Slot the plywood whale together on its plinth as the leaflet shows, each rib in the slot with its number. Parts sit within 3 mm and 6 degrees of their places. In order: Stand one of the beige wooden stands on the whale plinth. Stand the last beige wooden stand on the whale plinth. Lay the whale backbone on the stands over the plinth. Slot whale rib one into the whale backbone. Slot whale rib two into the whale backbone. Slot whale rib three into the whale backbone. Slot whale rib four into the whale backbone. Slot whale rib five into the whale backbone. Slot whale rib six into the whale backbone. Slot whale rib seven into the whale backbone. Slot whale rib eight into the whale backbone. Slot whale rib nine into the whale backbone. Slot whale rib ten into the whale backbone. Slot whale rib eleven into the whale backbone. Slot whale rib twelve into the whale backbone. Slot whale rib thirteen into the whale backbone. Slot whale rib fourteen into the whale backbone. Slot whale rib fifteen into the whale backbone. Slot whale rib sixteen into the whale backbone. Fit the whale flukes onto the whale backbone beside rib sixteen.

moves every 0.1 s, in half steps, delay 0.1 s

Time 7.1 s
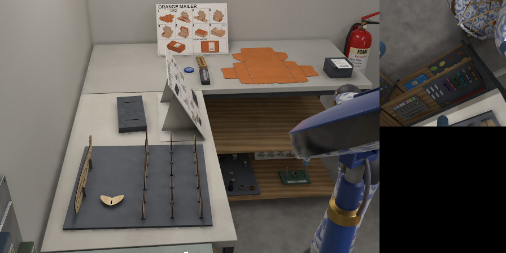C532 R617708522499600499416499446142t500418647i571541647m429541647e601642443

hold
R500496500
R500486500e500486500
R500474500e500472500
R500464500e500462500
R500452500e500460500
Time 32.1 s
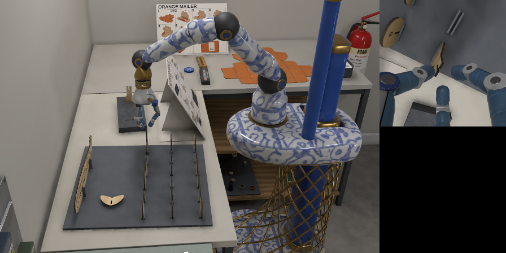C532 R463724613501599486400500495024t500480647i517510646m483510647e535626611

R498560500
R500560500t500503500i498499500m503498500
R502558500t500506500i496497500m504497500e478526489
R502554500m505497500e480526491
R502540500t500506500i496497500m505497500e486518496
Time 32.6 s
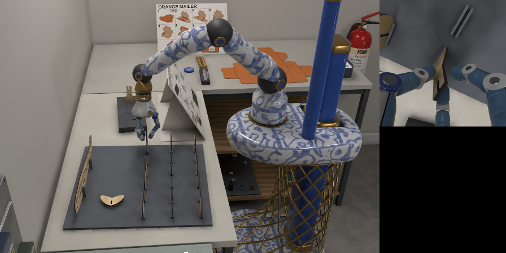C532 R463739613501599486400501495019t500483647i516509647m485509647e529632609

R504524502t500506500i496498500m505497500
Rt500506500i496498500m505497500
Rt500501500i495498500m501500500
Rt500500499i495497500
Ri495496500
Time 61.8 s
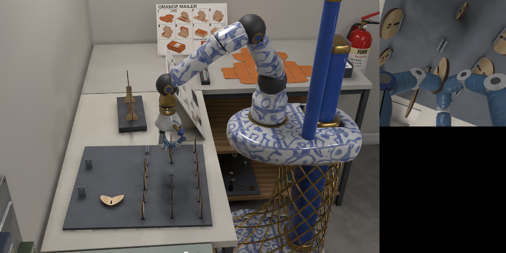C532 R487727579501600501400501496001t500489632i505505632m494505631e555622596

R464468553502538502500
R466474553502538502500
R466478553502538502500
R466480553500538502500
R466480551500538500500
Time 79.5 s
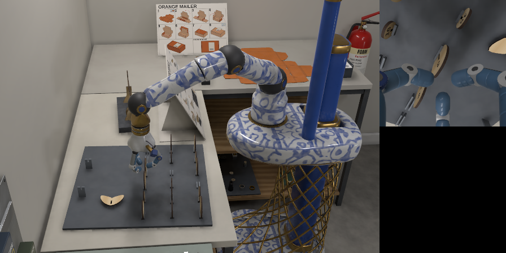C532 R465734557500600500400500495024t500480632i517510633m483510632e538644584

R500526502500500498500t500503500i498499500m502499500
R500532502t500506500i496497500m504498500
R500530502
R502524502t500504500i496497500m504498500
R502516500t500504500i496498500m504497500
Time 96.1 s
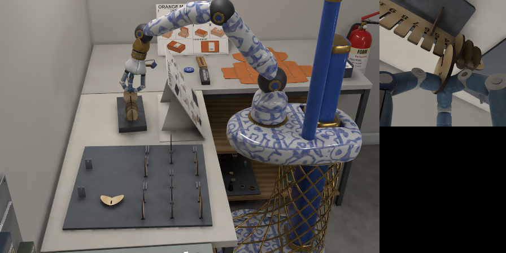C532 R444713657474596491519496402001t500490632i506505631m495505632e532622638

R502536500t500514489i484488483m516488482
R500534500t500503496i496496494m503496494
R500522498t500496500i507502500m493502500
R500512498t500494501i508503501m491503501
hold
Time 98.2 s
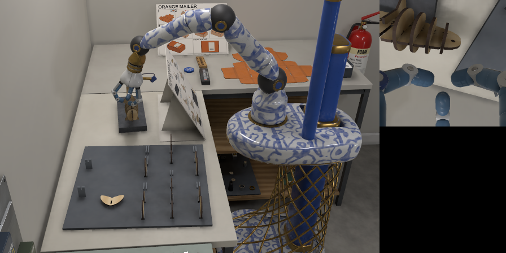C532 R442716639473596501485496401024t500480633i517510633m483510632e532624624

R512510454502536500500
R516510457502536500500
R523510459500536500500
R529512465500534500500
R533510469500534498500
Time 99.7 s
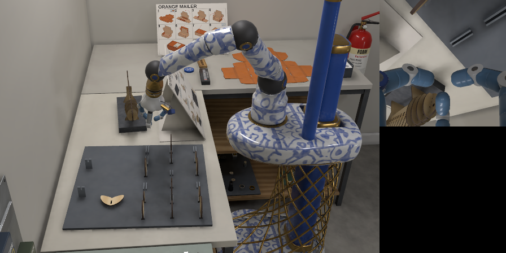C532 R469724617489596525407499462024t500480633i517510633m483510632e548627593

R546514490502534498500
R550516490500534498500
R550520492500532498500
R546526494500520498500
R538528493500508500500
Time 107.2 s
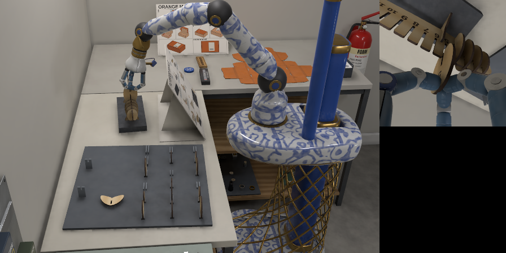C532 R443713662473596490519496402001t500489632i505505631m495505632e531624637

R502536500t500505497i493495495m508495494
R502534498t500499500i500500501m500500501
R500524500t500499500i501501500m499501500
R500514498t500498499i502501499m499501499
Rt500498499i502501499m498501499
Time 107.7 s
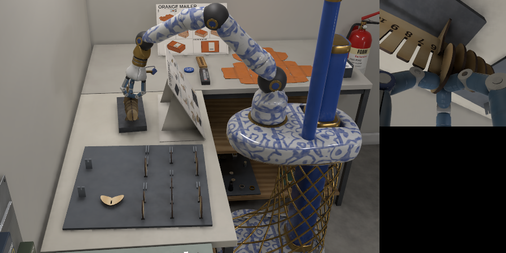C532 R443721662473596490519496402004t500487633i507506632m493506633e528626637

R500500498t500495500i505503500m495503500
R500500498i505502500m494502500
Rt500498500
Rt500501500i503500501
hold
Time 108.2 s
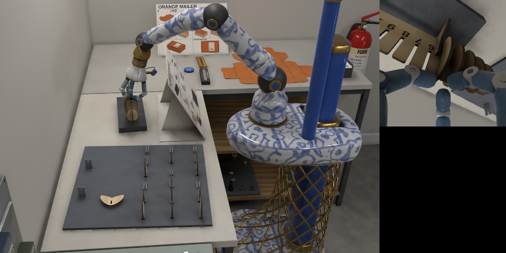C532 R444722661473596490519496402015t500483632i512508632m488508632e528627637

R500496500
R500486500
R500474496t500498500i503502500m497501500
R495464470500502500500t500496500i504502500m496502500
R490462442500506498500i503502500
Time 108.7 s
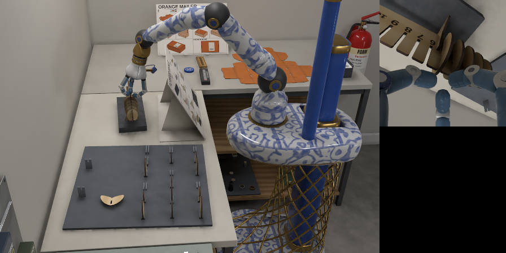C532 R443718660473596491519496402018t500483632i515508633m486508632e529626636

R491476416500514498500
R496494400498522496500
R506504392496528494500
R514508392496534494500e516502433
R522510395496536496500e520502431
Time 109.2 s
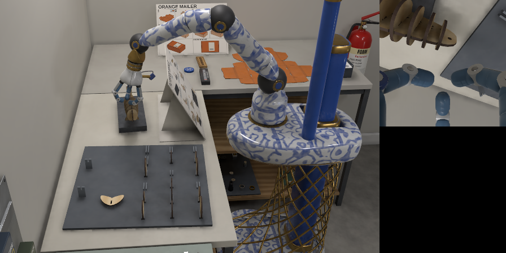C532 R443714635475597494500494400023t500480632i517510633m483510632e532624624

R528512397496536494500e522504435
R534514399496536494500e526506439
R540514401496538494500e530506441
R545512404494538494500e532506443
R547512406494536494500
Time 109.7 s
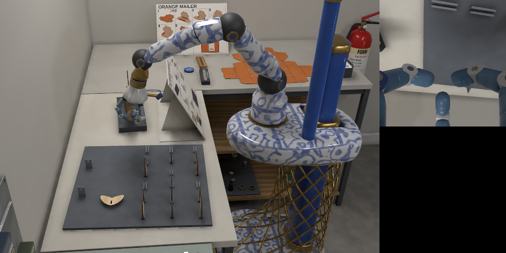C532 R451718608479598499465492407023t500480632i517510633m483510632e539625606

R551512408496536494500
R555512410496536492500
R559512410496536492500
R557510412496536494500
R561510414494536494500e540512455
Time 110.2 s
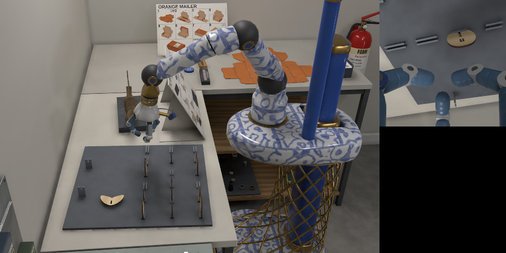C532 R466721583485599502435492425023t500480632i517510633m483510632e549627593

R565510414494536494500
R565510418496536494500
R565510418496538494500
R567510418494538492500
R569510420494536492500
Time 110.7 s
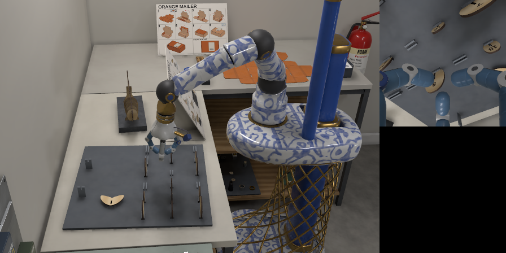C532 R482724561490599503414493449023t500480632i517510633m483510632e560630582

R569510420496536494500e539520469
R571510420496536494500e539524467
R569510420494534494500e537520473
R569512422494532494500e533520475
R565514428496524494500
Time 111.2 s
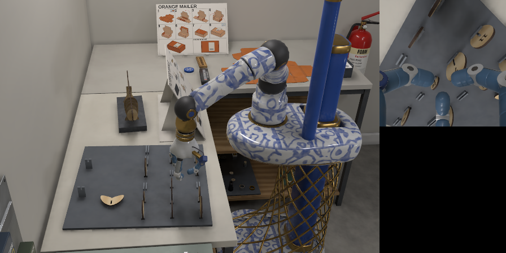C532 R503727537498600501401498484023t500480632i517510633m483510632e571636574

R558516436498514496500
R546520450498508498500
R531522463
R517514481
hold
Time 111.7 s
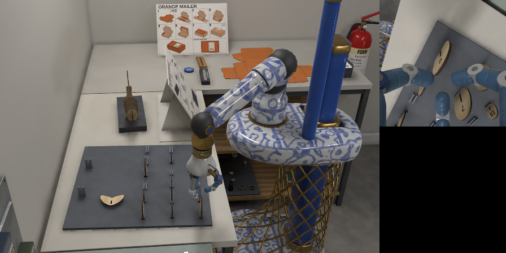C532 R515732523500600500400500495023t500480632i517510633m483510632e577641568

hold
hold
hold
hold
R496514500500500498500
R492528502t500503500i497499500m502499500
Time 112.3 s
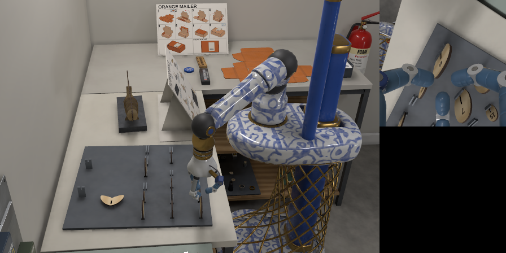C532 R515732522500600500400500495023t500480632i517510633m483510632e577641568

R494532502t500505500i496497500m504498500
R500530502t500505500i496497500
R502524500t500504500i495497500m504498500
R502518500t500504500i495498500m504498500
Rt500504500i495498500m504498500
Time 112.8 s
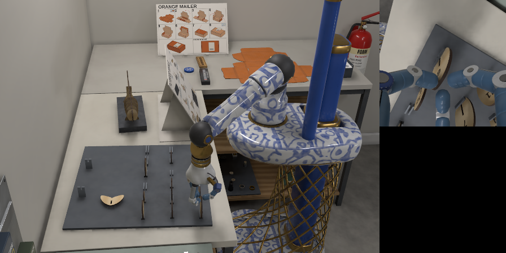C532 R515740522501600500400501495014t500486632i513507633m487508632e575645566

Rt500504500i495497500m504497500
R500500500t500499500i500499499m504497500
Rm504497500
Ri501500499m505497499
Rt500501499i499499499m501499499
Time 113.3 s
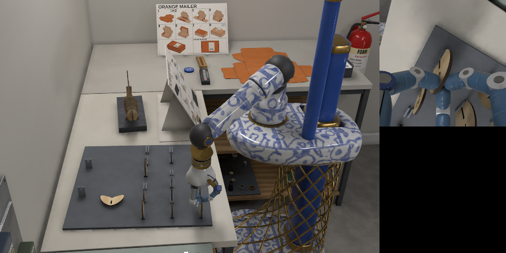C532 R515741522501600500400501495006t500487633i509505633m492505633e575645566

R500498502t500509494i489494492m509494491
R500488502t500516488i480489482m518489481
R500474500t500520484i476486475m523486473e506492504
R502460500e508488506
R502450500e506482510
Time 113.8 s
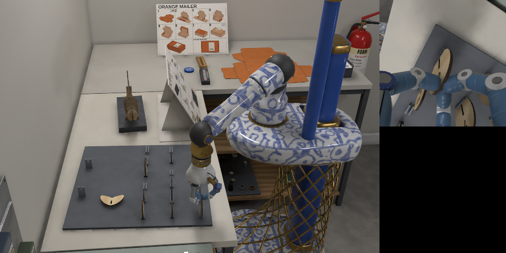C532 R515739523501600500400501495001t500489631i506505631m495505631e576644567

R500446500t500519484e504480512
R500448500e502482512
R500468500e500490508
Re498498502
hold
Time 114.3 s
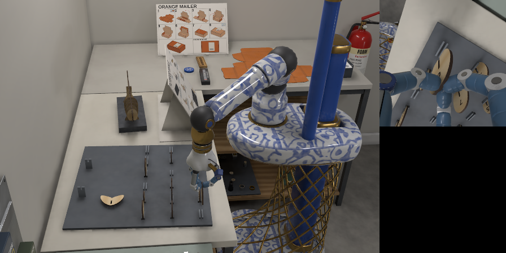C532 R515726523501600500400501495001t500489632i506505631m495505631e577640570

hold
R489480520
R479460541500496500500
R468456565500488500500
R459464579500480500500
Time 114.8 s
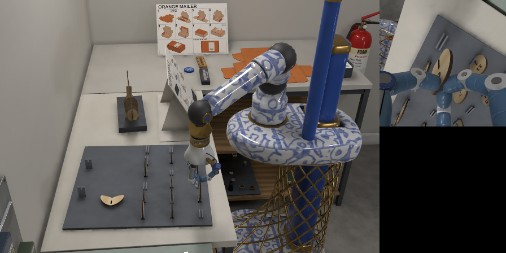C532 R513722527501600500400501494001t500489632i506505631m495505631e576636572

R455470588500472500500e481460539
R451472594500466500500e479464539
R451474596502462500500e474466543
R451478596502462500500e472468545
R450480598500462502500e470472545
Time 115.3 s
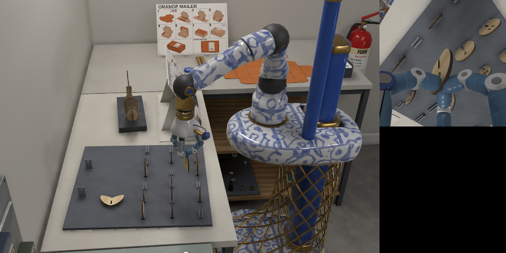C532 R501713551501600499406500467001t500489632i506505631m495505631e571625584

R451480596500462502500e470476543
R451480596502462500500e469480541
R449482596502462500500e467484539
R451484596500462502500e467488539
R451482596500462502500
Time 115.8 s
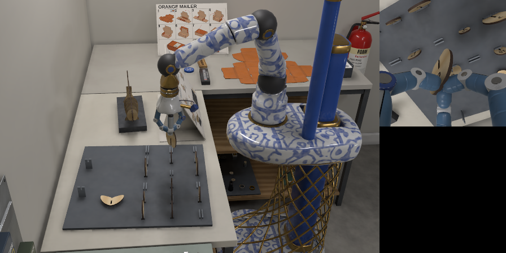C532 R487708577500600498424499435001t500489632i506505631m495505631e562619596

R450482598502462502500
R449484596500462500500
R449486596500462500500
R451486596500462502500e459506529
R451486596500462502500
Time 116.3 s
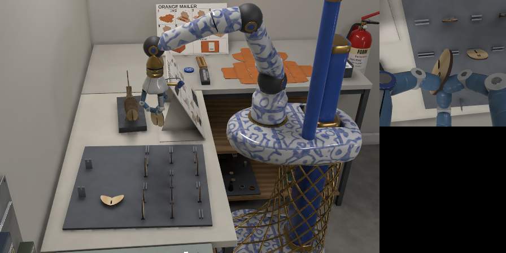C532 R474704604500600497452497413001t500489632i506505631m495505631e552617607

R451486596500464502500
R450488598500464502500
R450490598500462502500
R449490596500462502500
R448492598500462502500e444530542
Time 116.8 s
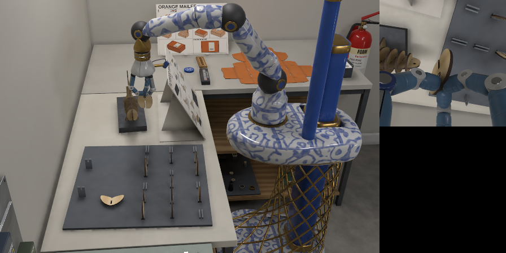C532 R461700630500600496485496401001t500489632i506505631m495505631e539621617

R450494598500464502500e446536544
R451498596500468502500
R453502590500478502500
R459508579500488502500
R470518561
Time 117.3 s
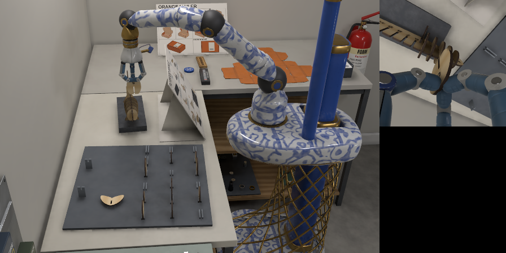C532 R447699657501600495516495401001t500489632i506505631m495505631e523632631

R479526541
R489518520
hold
R500498500502500502500
hold
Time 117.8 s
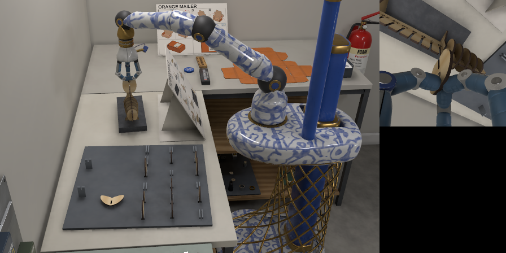C532 R442703667501600495518495402001t500489632i506505631m495505631e517638638

R500500500
R500502500
R500510500498500500500
R500520500
R502522500
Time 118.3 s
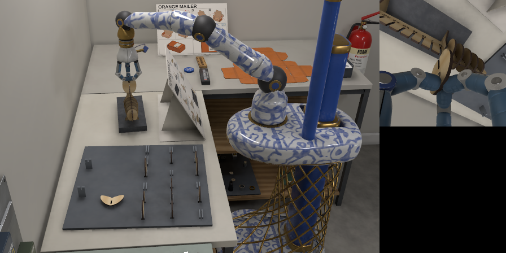C532 R442704667500600495518495402001t500489632i506505631m495505631e517638638

R502520500
R500528500
R500534500
R500536500
R500538500t500515488i482488482m518488481e492512490
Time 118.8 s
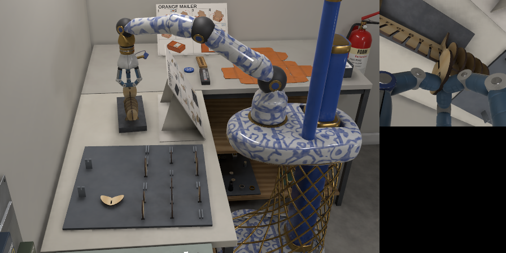C532 R442712667500600495518495402001t500489632i506505631m495505631e516639638

R500540500t500505497i493495495m507495495
R500536498t500499500i500500501m500500501
R502524498i501501500m499501500
R502512498t500498499i502501499m499501499
R500504498t500498500i502501499m498501499
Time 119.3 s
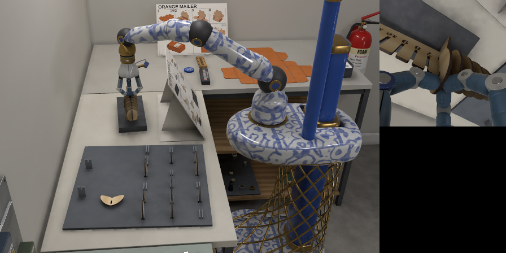C532 R442721666500600495518495402004t500487632i507505632m493505633e515642636

Rt500496500i503502500m497502500
R500500498t500496500m497502500
Rt500498500i502501500
Rt500501500i503501500m497501500
Ri503501501m497501501
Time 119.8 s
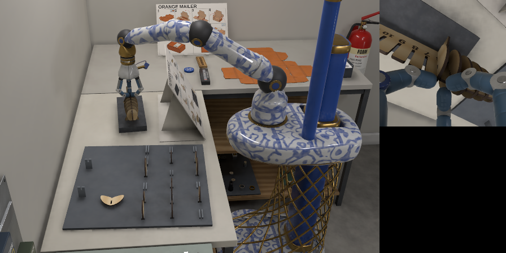C532 R442722666500600495518495402011t500483632i510507632m490507632e515642636

R500498502t500501501m497500501
R500486502i502500501
R500474496t500497500i503501500m496501500
R503466468500502500500t500496500i505502500m496502500
R506466438500508500500i504502500
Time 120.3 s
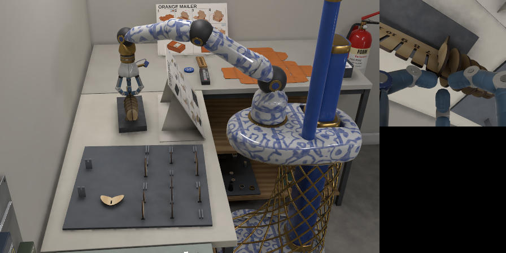C532 R442720666500600495518495402015t500484633i513508632m487508633e515641636

R513480414500518500500
R517498405500528498500m499501500
R519508403500536498500e522486435
R519512407500538498500
R523514409500538498500
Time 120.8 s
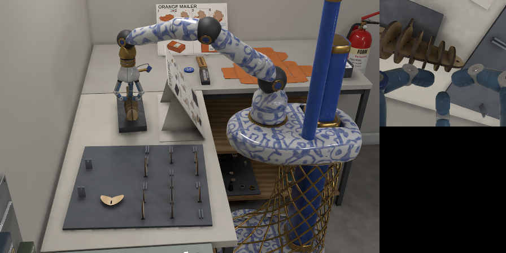C532 R445715646500600495502495400023t500480633i517510632m483510633e522635623

R525514411500538498500
R527512413500538500500
R529512411500538500500
R531512413500538498500e532500445
R533512413500538498500
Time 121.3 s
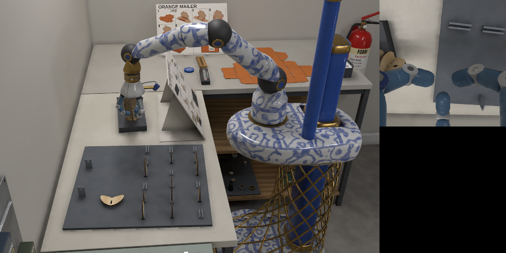C532 R452720619499600496462496408024t500480633i517510632m483510633e530632608

R533512413502538498500
R535510415500538498500
R537510415500538498500
R539510413500538500500e538508451
R539510415500538500500
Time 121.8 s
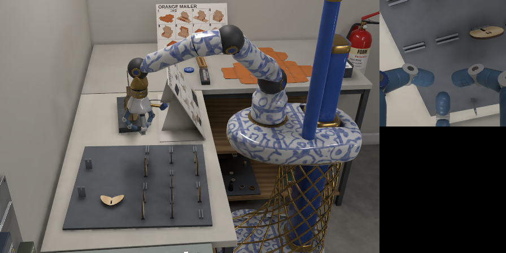C532 R461723595499600498431498427024t500480633i517510632m483510633e539632595

R539510417500538498500
R541508417500538498500
R543508415500538500500
R543508417500538500500e537516459
R543508419500538498500e537520459
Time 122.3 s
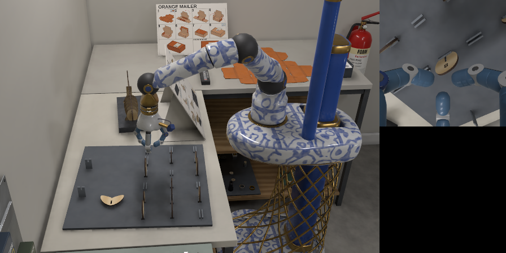C532 R471725575499600499412499453024t500480633i517510632m483510633e549635583

R545510418500538498500e535522463
R545510418500536500500e535522467
R547512420498530500500e533522469
R545514426498522500500
R536520439498512500500
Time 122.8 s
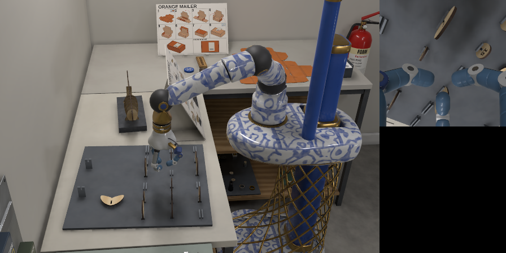C532 R483728552500600500401500486024t500480633i517510632m483510633e559641573

R526524457
R513516478
hold
R500500500
hold
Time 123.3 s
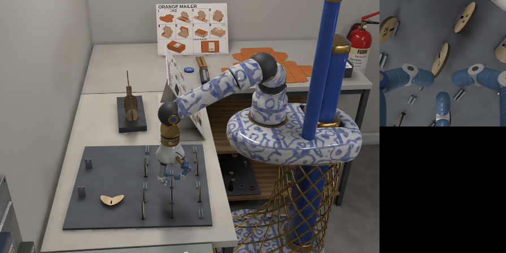C532 R490732540500600500400500494024t500480633i517510632m483510633e562645570

R500502500
R500512502500500498500
R498524502t500503500i498499500m502498500
R498532500500502498500t500505500i496497500m504497500
R500530502t500505500
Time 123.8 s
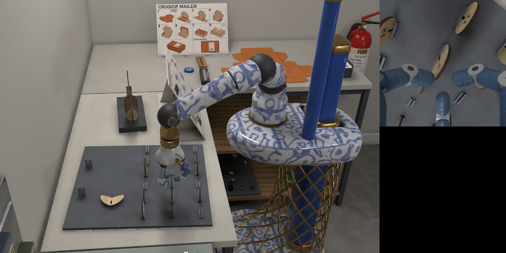C532 R490735540501600500400501494023t500481633i517510632m483510633e561646569

R502524502t500504500i496497500m505498500
R504518500t500504500i496498500m505498500
R502508500t500504500i496498500m505498500
Rt500504500i495498500m504497500
Rt500499500i495497500m504497500
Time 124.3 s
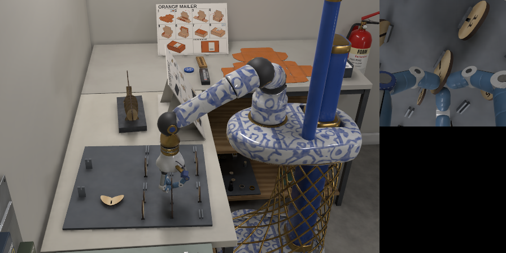C532 R490741540501600500400501495009t500488633i511506633m490506633e560648568

Ri501500500m502498500
Rt500509494i491494492m510494491
Rt500518487i483489482m518489481
R500498500t500522482i477486474m522486473
R500488500t500520484
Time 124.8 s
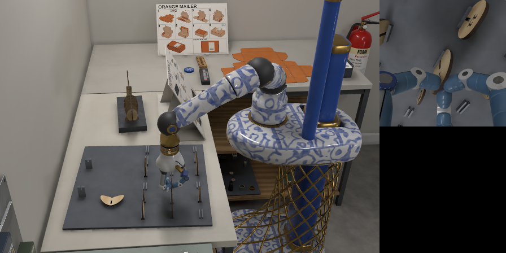C532 R490741540501600500400501495002t500490632i506506631m495506631e560648568

R500476500i478485476m522484475
R500460500e508488504
R500450502i478485475m522484474
R502446500
R500448500
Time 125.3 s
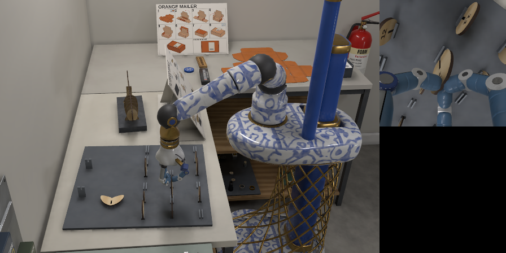C532 R490735540501600500400501495001t500490632i506506631m495506632e562645569

R500468500
hold
hold
hold
R493480518500498500500
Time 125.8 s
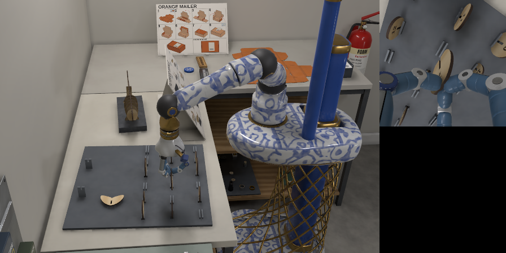C532 R490726540501600500400501495001t500490632i506506631m495506632e562642571

R485460539500494500500
R476456563500486500500
R469462581500478500500e489466532
R469468585500470500500e487468534
R469472585500466500500e483468537
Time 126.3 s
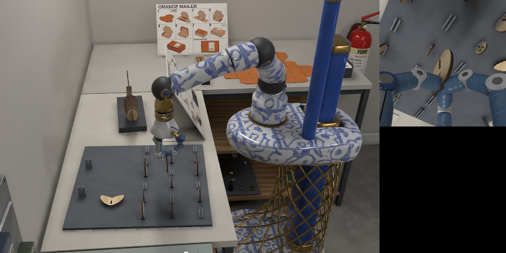C532 R485717555501600499402501482001t500490632i506506631m495506632e561635577

R467476585500464500500e479472539
R465478587502462502500
R467480585502464502500
R469482585500464500500m522484472
R469484585500464500500
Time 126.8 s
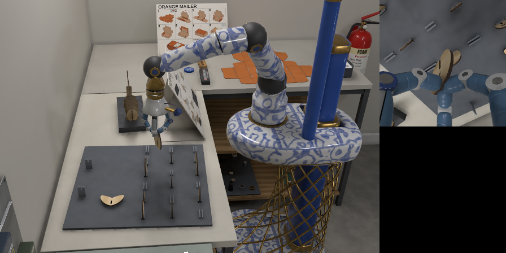C532 R476711578500600498414499450001t500490632i506506631m495506632e555627588

R467482587502462502500e475488535
R467482585502464502500e475492533
R467484587500464500500e471492537
R465484587500462500500e469494539
R467484585500462502500e471496539
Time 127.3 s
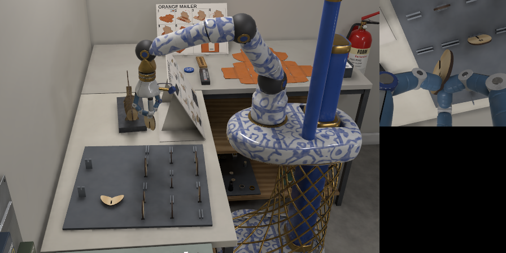C532 R468707600500600498434498425001t500490632i506506631m495506632e547623599

R469486585500464502500
R467486587500464502500
R465488589502464500500
R467488587502464500500
R469488585500464502500
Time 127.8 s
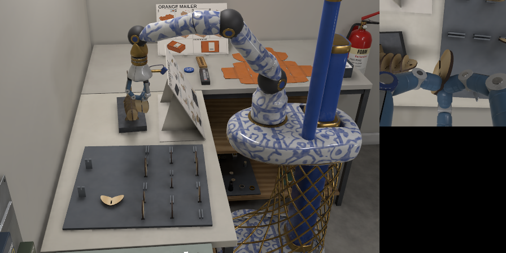C532 R458703626500600497467498406001t500490632i506506631m495506632e538624611

R467488587500462502500e465514541
R467490587500462502500e463520541
R467492585500464502500e462522547
R465494591500464502500e460526555
R465496593500466502500e458532559
